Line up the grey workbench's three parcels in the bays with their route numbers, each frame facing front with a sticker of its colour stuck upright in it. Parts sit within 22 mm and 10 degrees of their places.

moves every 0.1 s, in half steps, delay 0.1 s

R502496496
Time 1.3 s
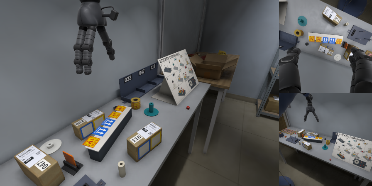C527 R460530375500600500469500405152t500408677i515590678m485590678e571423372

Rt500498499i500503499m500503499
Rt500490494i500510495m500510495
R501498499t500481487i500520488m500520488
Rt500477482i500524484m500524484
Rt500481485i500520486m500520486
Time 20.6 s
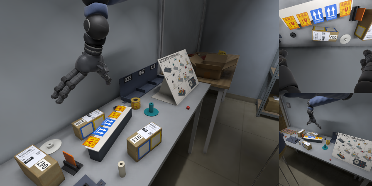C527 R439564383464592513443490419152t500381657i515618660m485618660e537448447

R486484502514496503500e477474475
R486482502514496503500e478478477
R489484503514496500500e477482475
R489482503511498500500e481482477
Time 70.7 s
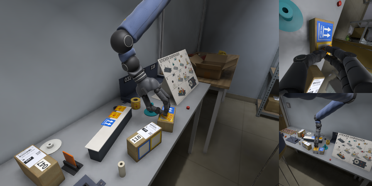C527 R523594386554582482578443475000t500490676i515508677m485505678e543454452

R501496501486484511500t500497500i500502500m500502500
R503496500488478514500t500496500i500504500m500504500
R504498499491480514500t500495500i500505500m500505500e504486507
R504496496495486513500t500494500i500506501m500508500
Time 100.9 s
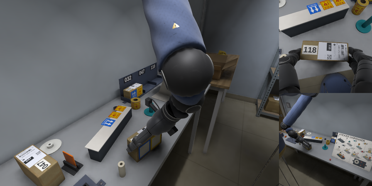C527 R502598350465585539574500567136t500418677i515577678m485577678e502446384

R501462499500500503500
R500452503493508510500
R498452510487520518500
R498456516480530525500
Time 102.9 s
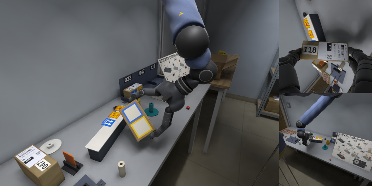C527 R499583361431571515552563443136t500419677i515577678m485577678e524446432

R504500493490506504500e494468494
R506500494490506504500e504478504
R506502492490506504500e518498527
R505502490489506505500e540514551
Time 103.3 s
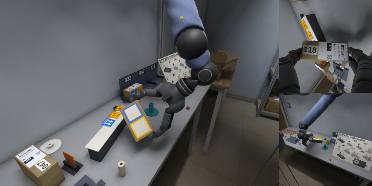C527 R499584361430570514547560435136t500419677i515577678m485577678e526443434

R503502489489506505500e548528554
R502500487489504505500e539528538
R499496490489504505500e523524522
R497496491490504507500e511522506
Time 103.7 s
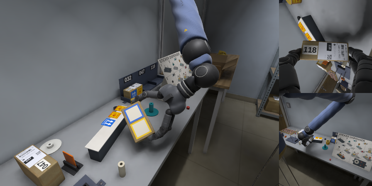C527 R500585361429569513541556428136t500419677i515577678m485577678e542455450

R496498490491502505500e503524500
R499500493491504505500e503526497
R497500494491504505500e502526496
R501504499491504505500e499524493
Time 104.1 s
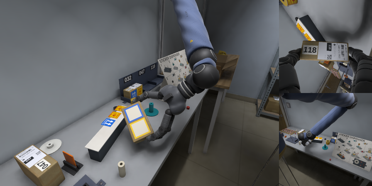C527 R500585361428568512537553423136t500419677i515577678m485577678e548464454

R500502500491506505500e504526496
R500502497491506505500e506526497
R500500497491506505500e504524496
R503506497486510508500e509538495
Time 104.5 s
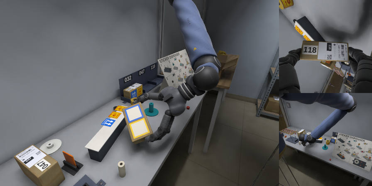C527 R500587361426566510532548418136t500419677i515577678m485577678e549470454

R507518499473520512500e517562492
R511526500464526515500e524580485
R514532500460530519500e533594485
R517538498456532520500e543600484
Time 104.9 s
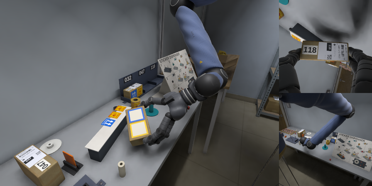C527 R502591361422562509514531406136t500419677i515577678m485577678e552482452

R520540495460528519500e546596481
R520536495467524517500e557590487
R516536493477518514500e568580499
R510536496488510508500e566562506
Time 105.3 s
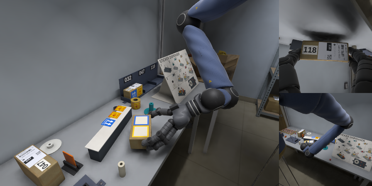C527 R505600361416554509492504400136t500419677i515577678m485577678e562502448

R506532497496504504500e552538508
R503524497e537520509
R503512497e521508508
hold
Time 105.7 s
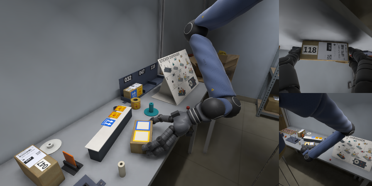C527 R506607361415552510489501401136t500419677i515577678m485577678e573512449

hold
R500498497e510498507
R501500499e520504509
Re515502507
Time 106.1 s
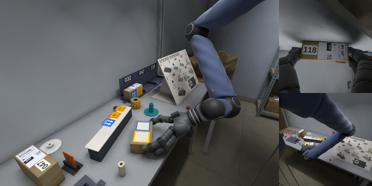C527 R506607360415552509489500401136t500419677i515577678m485577678e575513449

R503500497
hold
hold
R501496499
hold
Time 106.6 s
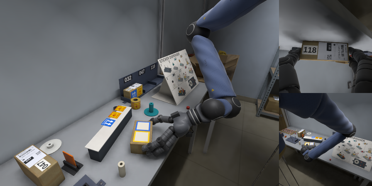C527 R506607361415552509489500401136t500418677i515577678m485577678e576514450

hold
hold
R503498494t500510503i500490502m500489502e510502505
R503500494t500504501i500496501m500496501e520506506
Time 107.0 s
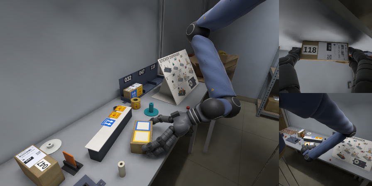C527 R506607361415552509489500401136t500418677i515577678m485577678e576514450

Rt500499500i500501500m500501500e525508509
Rt500498500i500502500m500502500e527506511
Rt500498500i500503500m500503500e527506511
R501498499t500497500i500504500m500504500e525506509
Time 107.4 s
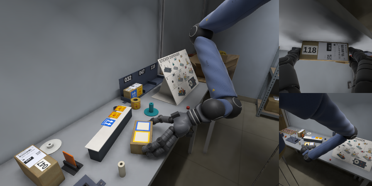C527 R506607360415553509489500401142t500415676i515579678m485579678e581516451

R506488497t500493500i500508500m500508500e528504512
R513476496i500508500m500508500e532504514
R516468496t500497500i500505500e543506517
R520464498e558512517
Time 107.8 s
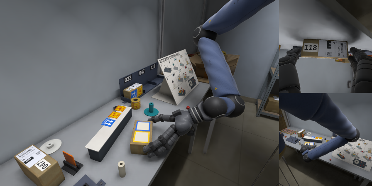C527 R508604360416553509489501401152t500408676i515588678m485588678e587518453

R526452495e572516518
R531444495t500501500e583520515
R528450495e576520511
R521464496e562516507
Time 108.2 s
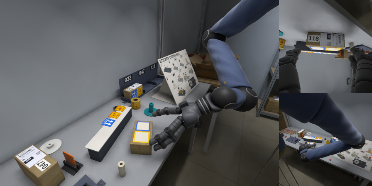C527 R513594360416553509489501401152t500410676i515589678m485589678e602522455

R510480496e535506505
R503492497
hold
hold
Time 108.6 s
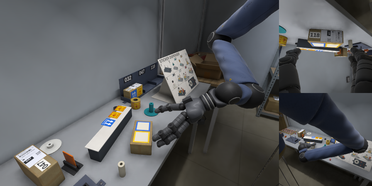C527 R515591359416553509490501401152t500410676i515589678m485589678e610525456

R494490497503498494500t500505500i500495500m500495500e510492510
R485482495507494487500t500513500i500487500m500487500e512484516
R478480494510490485500i500487500e494466525
R475480494510488482500t500510500i500488500m500488500e474448533
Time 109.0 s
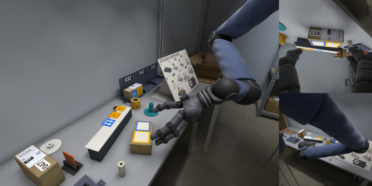C527 R513589359419558509493505400139t500418677i515580678m485580678e611525456

R473480495509488480500t500506500i500488500m500488500
R477480497509488480500t500505500i500488500m500488500
R483484494507490485500t500505500i500488500m500488500
R490488495505492487500t500507500i500488500m500488500
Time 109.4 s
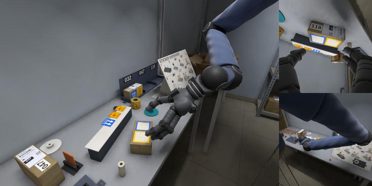C527 R506586359426567507502513401116t500427677i515566678m485566678e604514462

R494490497503494489500t500508500i500488500m500488500
R493490496503492492500t500509500i500488500m500488500
R493494498503492492500t500509500i500488500m500488500
R493494498502494490500t500509500i500488500m500488500
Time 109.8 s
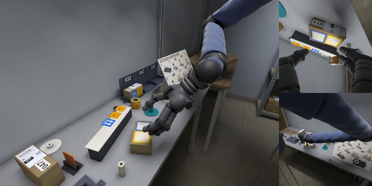C527 R504584359431572506508515402093t500436677i515552678m485552678e603507467

R493494498503494489500t500509500i500495500m500495500e504500502
R493494501503494489500t500510500i500495500m500495500
R490496501505494490500t500510500m500497500e482504492
R492496500505494490500t500511500e472506488
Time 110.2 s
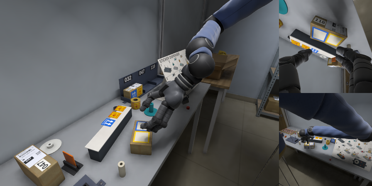C527 R501583360435576505512517402074t500447677i515544678m485544678e604507467

R487494501505492487500t500503500i500496500m500496500e458502485
R480494505506488483500t500504500i500499500m500499500e437488483
R476492509506488480500t500504500i500497500m500496500e420470485
R474492508508488479500t500502500i500501500m500501500e417466485
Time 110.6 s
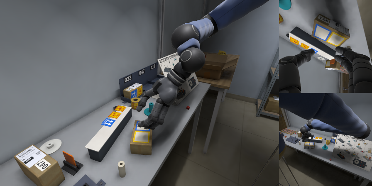C527 R498582361442581503521519404064t500454677i515541678m485541678e595507464

R474490505508486479500t500502500
R467490506509482475500m500501500
R450490514511474465500
R434490521510466458500
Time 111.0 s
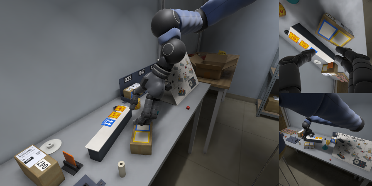C527 R491581363456590501536519409062t500457677i515541678m485541678e579500461

R430494522507460455500
R431500524504458455500
R434504524501458458500e409450454
R439510522498458460500e401426451
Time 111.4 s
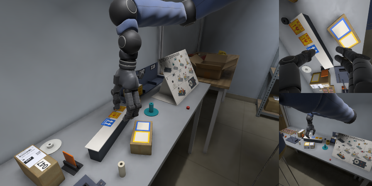C527 R477581369488599496566505425062t500457677i515541678m485541678e560491454

R440516521494456462500e395412442
R441520520491456464500e393414428
R446522516488460470500e402430417
R456520512488466476500e413446411
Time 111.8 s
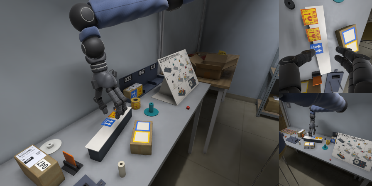C527 R464586375519598490585479451062t500457677i515541678m485541678e537473441

R469514508489474483500e431458422
R483508502493484490500e459476445
R496502501e480494473
hold
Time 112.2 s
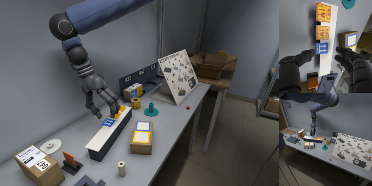C527 R458589376532594487588465468062t500457677i515541678m485541678e523464426

R503498497
hold
hold
hold
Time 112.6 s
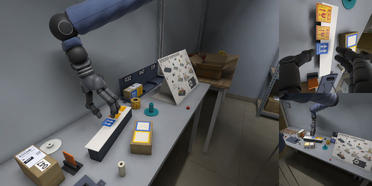C527 R458589377532594487588466467062t500457677i515541678m485541678e522463425

R500500497
hold
hold
hold
R503518497e491502484
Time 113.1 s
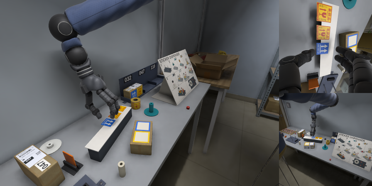C527 R458589376532594488588466467062t500457677i515541678m485541678e522464425

R506538497e488500478
R507542496e485500476
R507532496e486498480
R514516495e494492494
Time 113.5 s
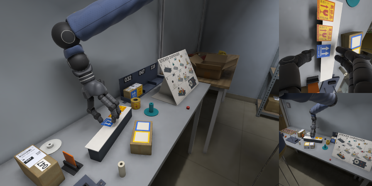C527 R459596376532594487588465468062t500457677i515541678m485541678e521463422

R521498494e501488507
R517492495
hold
hold
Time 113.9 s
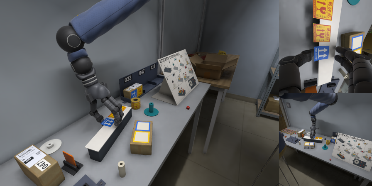C527 R462598375532594488588466467062t500457677i515541678m485541678e521460424

hold
R497496497t500505500i500495500m500495500
R494494500
R494494500t500505500i500495500m500495500
